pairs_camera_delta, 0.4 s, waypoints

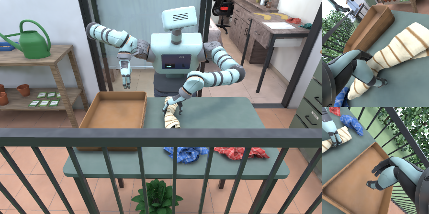R -157 -111 989, 2 74 67, -4 67 -74, 25, tips 13 21 105, 18 58 105, 3 57 105. L 61 32 1011, 3 84 55, 99 -9 8, 54, tips 13 -6 104, 18 -73 106, 3 -73 105. Base. Camera 1468, -2 -81 -59

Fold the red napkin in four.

R: position x=+0 y=+0 z=+0 grip=-1 thumb thumb_x=+0 thumb_y=+0 thumb_z=+0 index index_x=+0 index_y=+0 index_z=+0 middle middle_x=+0 middle_y=+1 middle_z=+0 | L: position x=+3 y=-39 z=-29 grip=+1 thumb thumb_x=+0 thumb_y=+0 thumb_z=+0 index index_x=+0 index_y=+0 index_z=+0 middle middle_x=+0 middle_y=+0 middle_z=+0
